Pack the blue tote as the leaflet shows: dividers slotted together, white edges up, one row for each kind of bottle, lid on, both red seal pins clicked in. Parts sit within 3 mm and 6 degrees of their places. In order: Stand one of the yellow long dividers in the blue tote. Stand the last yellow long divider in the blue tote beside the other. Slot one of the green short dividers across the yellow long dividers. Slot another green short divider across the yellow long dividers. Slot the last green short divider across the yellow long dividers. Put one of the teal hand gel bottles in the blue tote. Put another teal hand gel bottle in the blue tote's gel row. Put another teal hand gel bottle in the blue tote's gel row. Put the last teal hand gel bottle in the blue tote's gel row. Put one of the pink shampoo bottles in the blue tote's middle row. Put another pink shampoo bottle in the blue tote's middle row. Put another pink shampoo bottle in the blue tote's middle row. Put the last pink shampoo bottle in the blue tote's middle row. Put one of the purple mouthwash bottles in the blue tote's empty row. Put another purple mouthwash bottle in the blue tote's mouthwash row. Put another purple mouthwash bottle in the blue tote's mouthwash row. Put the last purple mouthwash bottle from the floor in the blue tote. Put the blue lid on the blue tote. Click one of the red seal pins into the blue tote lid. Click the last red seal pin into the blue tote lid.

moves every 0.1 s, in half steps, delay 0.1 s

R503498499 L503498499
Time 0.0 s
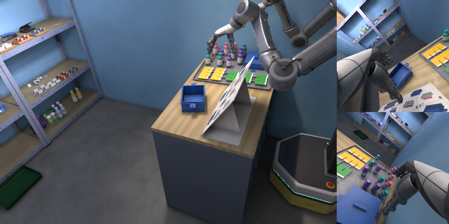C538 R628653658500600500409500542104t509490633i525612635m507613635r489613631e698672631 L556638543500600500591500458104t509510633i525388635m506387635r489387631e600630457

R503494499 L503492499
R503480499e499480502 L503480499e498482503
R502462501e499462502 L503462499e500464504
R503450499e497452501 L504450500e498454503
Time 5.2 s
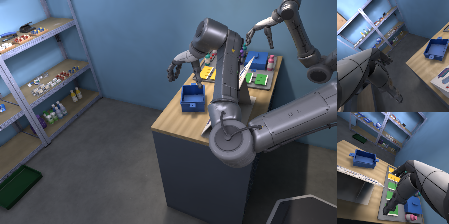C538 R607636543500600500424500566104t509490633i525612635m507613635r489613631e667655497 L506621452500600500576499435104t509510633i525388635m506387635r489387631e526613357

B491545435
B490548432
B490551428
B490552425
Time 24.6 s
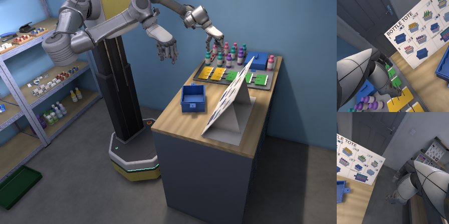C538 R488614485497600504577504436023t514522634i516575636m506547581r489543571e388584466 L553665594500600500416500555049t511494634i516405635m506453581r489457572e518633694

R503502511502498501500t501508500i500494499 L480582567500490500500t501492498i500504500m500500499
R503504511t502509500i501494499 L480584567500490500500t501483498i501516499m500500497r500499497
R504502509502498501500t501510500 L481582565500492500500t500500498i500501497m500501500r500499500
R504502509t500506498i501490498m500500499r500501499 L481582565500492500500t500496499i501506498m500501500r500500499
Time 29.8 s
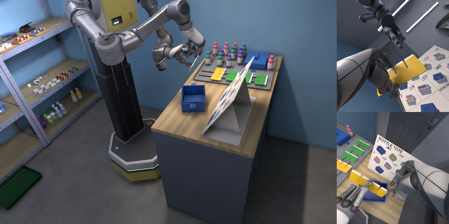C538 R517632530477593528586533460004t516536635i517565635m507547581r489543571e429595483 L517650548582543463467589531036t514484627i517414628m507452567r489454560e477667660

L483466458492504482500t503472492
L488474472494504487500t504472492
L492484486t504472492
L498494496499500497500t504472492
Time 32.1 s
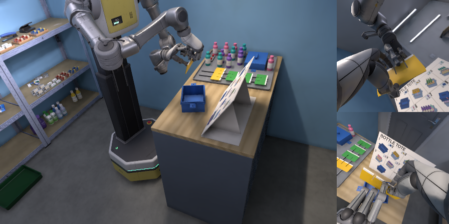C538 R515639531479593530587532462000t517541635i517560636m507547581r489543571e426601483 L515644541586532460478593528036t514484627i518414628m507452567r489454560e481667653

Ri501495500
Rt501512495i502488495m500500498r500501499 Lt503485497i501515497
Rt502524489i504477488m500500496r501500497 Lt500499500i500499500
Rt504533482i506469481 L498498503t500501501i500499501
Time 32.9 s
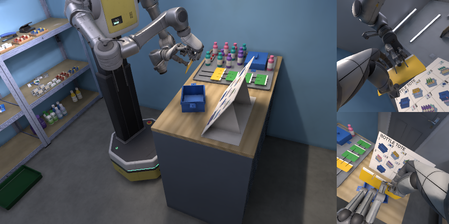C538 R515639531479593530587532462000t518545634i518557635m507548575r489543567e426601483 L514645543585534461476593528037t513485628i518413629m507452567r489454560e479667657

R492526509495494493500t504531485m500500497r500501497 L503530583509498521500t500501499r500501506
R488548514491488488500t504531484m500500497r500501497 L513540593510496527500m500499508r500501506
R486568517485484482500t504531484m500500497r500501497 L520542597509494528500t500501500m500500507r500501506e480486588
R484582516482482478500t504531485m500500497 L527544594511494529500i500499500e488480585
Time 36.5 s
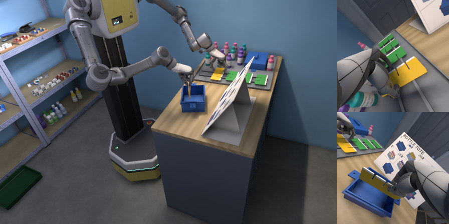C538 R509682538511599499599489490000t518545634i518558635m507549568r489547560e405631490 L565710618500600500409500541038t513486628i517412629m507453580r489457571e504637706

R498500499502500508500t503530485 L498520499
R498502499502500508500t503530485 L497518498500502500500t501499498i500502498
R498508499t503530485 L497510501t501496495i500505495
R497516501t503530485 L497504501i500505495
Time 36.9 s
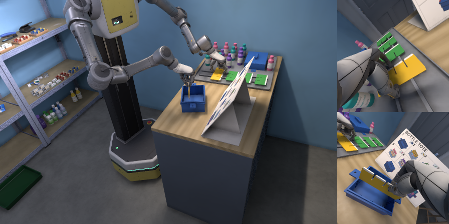C538 R509683538506600501599495490000t518545634i518558635m507549568r489547560e407629490 L565714618500600500409500542037t513486626i517414626m507453580r489457571e503638705

R497520501t503530485 Lt501496497i500503498
R497522501t503530485e501504505 Lt500492502i501513500m500500499r500500499
R498526499t503530485 Lt501482500i503522497m500500496r500500497
R498530499t503530485 L497496498t502474497i504527494
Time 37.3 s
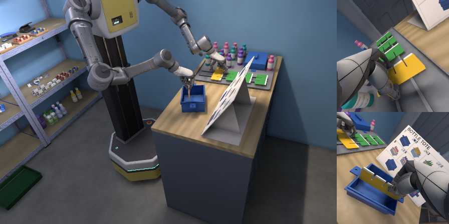C538 R509688538506600501599495490000t518545634i518558635m507549568r489547560e407631491 L565714618500600500409500542037t513486626i516414626m507453579r489457570e503638705

R497536501t503530485 L494488499499500497500t502473495m500500497r500500497
R497540501t503530485 L491474495499500495500t502472493i503526491m500500497r500500497
R496542500t503530485 L483460486499498490500t502471493i502526491m500500497r500500497
R496540500t503530485 L474452476497498485500t503470492i503527491m500500497r500500497
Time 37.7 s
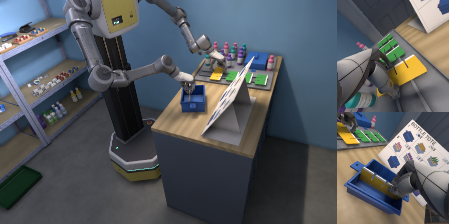C538 R509697538505600501599495490000t518545634i518557635m507549568r489547560e406636495 L564709617504600499409503541036t513486627i517415626m507453574r489456566e502639706

R496532500t503530485 L465452468496498479500t502470492m500500497r500499497
R497522501t502523490i505475488 L461454464493500475500t503470492m500500497r500499497e468528491
R497512501t500508497i501491497 L457456462493500475500t503470492m500500497r500499497e468532488
Rt500499500i500501500 L457458462493498475500t503470491m500500497e466534483
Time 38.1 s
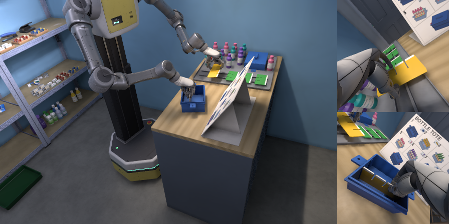C538 R509703538506600501599495490000t518545634i518558635m507549568r489547560e405639497 L557700609520598495411520540036t513485628i518414627m507453571r489455562e495644705

L458458460493498475500t503471491m500499498r500499498
L460458461493498475500t503471491m500499498
Rt500500499i500500499 L460458461493498475500t503471492m500499499r500498499
R497494498t500498500i500502500 L458458460494500474500t503470492
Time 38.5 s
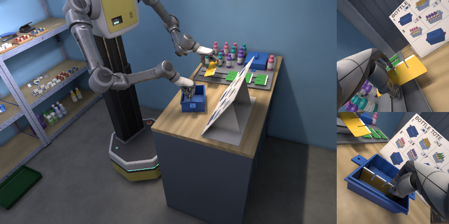C538 R509703538506600501599494490000t517543634i518560635m507549568r489547560e405639497 L550690601537592491415538537037t513485627i518415627m507452568r489454560e487651700

R497476498t499494500i499506500m500499503r500499503 L458458460494500474500t503470492e473528471
R498452499t499492500i499507500m500499505r500499506e512474479 L458458460493498475500t503470492e477526468
R503428499502502504500t499495500i499504500m500499508r500499506e521458471 L460460461493498475500t503470492i502527491e478524466
R508410498504502509500i500501500m500500505r500499506e534446469 L460460461493500475500t503470492e479524465
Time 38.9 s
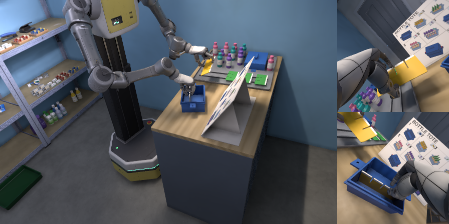C538 R510693538505600501599495489005t516536634i517566635m507548573r489546566e407634493 L542681593554584488423554534037t513485627i518415627m507452568r489453560e481657694

R525406493505504512500m500501504r500498505e551436472 L460460461493500475500t503470492e481522464
R545408486505504515500m500500502r500498504 L460460461493498475500t504470491e485522462
R559412485507504516500m500500502 L462460462494498474500t504470491
R563416487507504516500m500500502 L463460460494500474500t504470491
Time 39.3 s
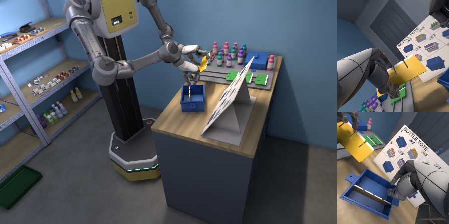C538 R518674535495600506599505486005t516536634i517566635m507548577r489543571e419619488 L534672584568571485434569531037t513486627i517415626m507452568r489453560e477662687

R557414498507504516500m500500502 L462460462493500475500t504470491
R548408509508506518500m500500502 L462460462493498475500t504470491
R533406523508506518500 L461462464493498475500t504470491
R519408539507504516500m500499501e560432516 L462462462492500477500t504470491
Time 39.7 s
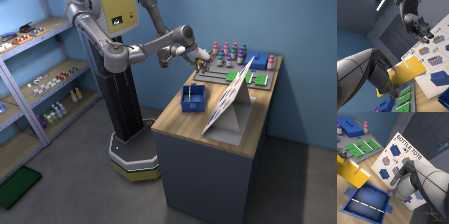C538 R528656537483598512597519483005t516536634i517565635m507548579r489543571e434605490 L527663576581557483448581527037t513486627i517414627m507452568r489453560e474665678

R504416553507504516500m500499501 L466464467494500478500t504470491
R492424558507504516500 L469466470496500479500t504470491e509506464
R484442560505504515500 L475472474496500484500t504470491e510504467
R481462554505504515500 L478476478496500486500t504470491e507502472
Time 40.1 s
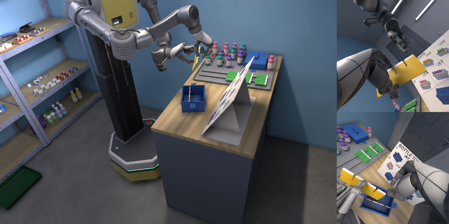C538 R527640549472594518593531482004t516536634i517565635m507547580r489543571e443594494 L521656569588544481461589523037t513486627i517414627m507452568r489453560e475667671

R482490540506504513500 L482480483497500489500t504470491
R482510524504502509500 L486484488498500492500t504470491
R487514511 L492492493t504470491
R494504503502500501500 L495496497t504470491
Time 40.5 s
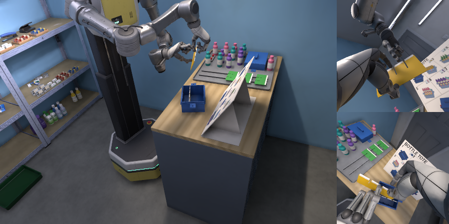C538 R524640555466592521591538481004t516536634i517565635m507547580r489543571e446594496 L519653566591538481466592522037t513486627i517414627m507452568r489453560e475667668

Lt504470491
Lt504470491
R497500501 Lt504470491
R495506501501496498500 Lt504470491
R492512502502494497500 Lt504470491
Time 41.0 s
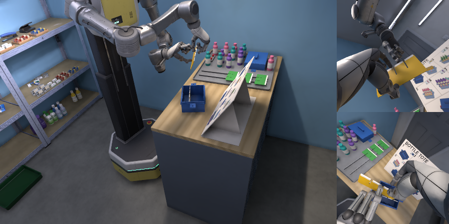C538 R524641556466592522591538482004t516536634i517565635m507547580r489543571e445595496 L519653566590538481466592522037t513486627i517414627m507452568r489453560e475667667

R491518504502494497500 Lt504470491
R490520506502494497500 Lt504470491
R489520507 Lt504470491
R490518506 Lt504470491
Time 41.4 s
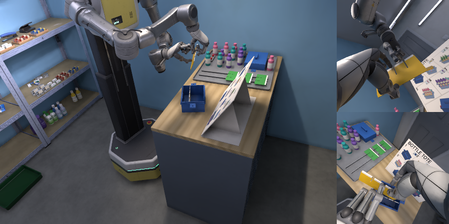C538 R522645556467592521592536486004t516536634i517565635m507547580r489543571e443599496 L519653566590538481466592522037t513486627i517414627m507452568r489453560e475667667

R492512502t500503500i500496500 Lt504470491
R495506501 Lt504470491
Rt500503500i500496500 Lt504470491
Rt500503500i500496500 Lt504470491
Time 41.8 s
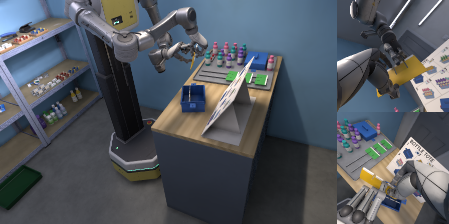C538 R521647557467592521592536486000t517538634i517562635m507547580r489543571e443600496 L519653566590538481466592522037t513486627i517414627m507452568r489453560e475667667

Rt500503500i500496500 Lt504470491
Rt500503500i500496500 Lt503477494i503521494
Rt501503501i501495500 Lt501492499i501507499
Rt500503500i500499500 Lt500500501i500500501
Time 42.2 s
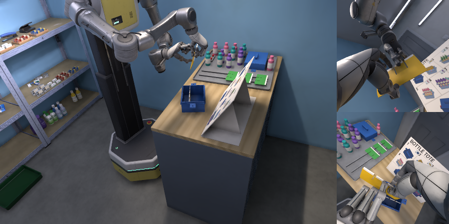C538 R522647557467592522592536486000t517541634i517559636m507547580r489543571e443600496 L519653566590538481466592522037t513486627i517414627m507452568r489453560e475667667

Rt500505499i501494498 Lt500501501i500499501
Rt502517493i504481492m500500497r500501498 L495496501
Rt504529486i506473485r500500497 Lt500501501i500498501
R497502498499500497500t504534482i503471482m500500496r500500497 L494498503
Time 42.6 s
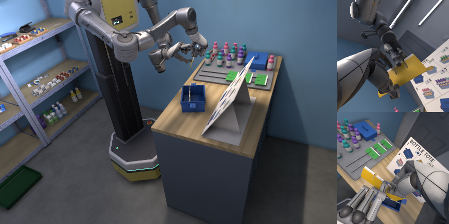C538 R522647557468592521592536486000t517541635i524554636m507547578r489544570e443600496 L518652566590538481466592522039t513487628i517413627m507452568r489453560e475667668

R494520490496498491500t504532483i499471482m500500497r500500497 L487496511501500503500
R491542476493498484500t504531484m500500497r500500497 L481494521502500508500
R488564461489498475500t504530485i505470483m500500497r500500497 L509508533505500519500m500500501r500501501
R487580451486496469500t504530485m500500497r500500497 L549528540507502527500t500499499i499499501m500501506r500502505
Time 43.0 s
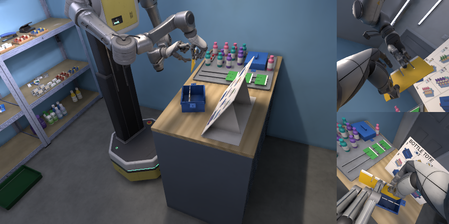C538 R521654553475595518595527486000t517543633i519556635m507547574r489544566e436606493 L516652569588543481462589523039t513487629i517413628m507452568r489453560e472667672

R487586446482496467500t504530485m500500497r500501497 L573540542507502532500r500503507
R489584447482496467500t505530485m500500497r500501497 L582544542507502532500t500500499m500500506r500503507e531482543
R489570455486496469500t505530485m500500497 L584546543509502533500m500500506r500501506e537480540
R489554464487496474500t505530485m500501497r500501498 L584546543509502533500m500500506e538478538
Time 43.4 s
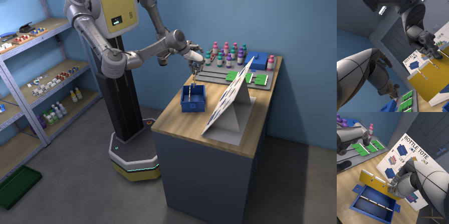C538 R520672541498600505599503487000t517543633i519556635m507547571r489545562e421620490 L532662578576563483443577529039t513486628i516411629m507452575r489457568e478663682

R491544479491496479500t505530485 L582546542507500532500e538476534
R493538492493498484500t505530485m500501499r500501499 L580548541507500532500r500500501e543474529
R496522500t505530485m500501499r499501499 L580550541509502533500r500500501e549470528
Rt505530485 L581550540509502533500e552468525
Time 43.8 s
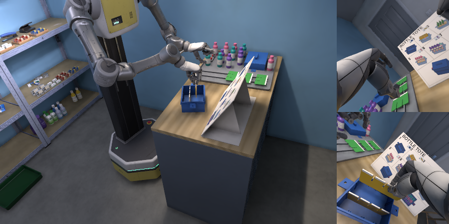C538 R519681537511599499599489489000t517543633i519556635m507548568r489546561e414628492 L549674587558580487426559534039t513487627i516411629m507453580r489457571e487657689

Rt505530485 L581552540509500533500e555466520
R498500499t505530485 L581554540509500533500e557464517
Rt505530485 L579552539507502532500e561460514
Rt505530485 L578554540507502532500e562458508
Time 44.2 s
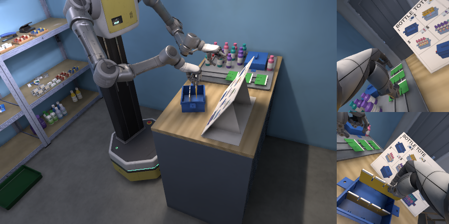C538 R520681537511599499599489489000t517543633i519556635m507549568r488546560e414628492 L566687596537593492415537538039t513487627i516412629m507453580r489456571e498649693

Rt505530485 L578554538509502533500e564458500
Rt505530485 L572554535507502532500e562458492
Rt505530485 L558554528506500529500
Rt505530485 L539552520507500525500
